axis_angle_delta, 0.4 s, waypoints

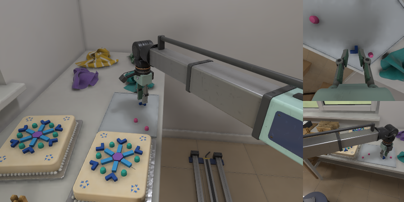R 902 1 44, 0 0 -100, 100 5 0, 30. Base. Camera 208 379 538, 72 -44 -54, -51 -86 3

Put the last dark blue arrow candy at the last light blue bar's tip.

position: 0.1 0.4 -0.6; rotation: -0.06 -0.11 0.99 1.0
base: 0.0 0.0 0.0
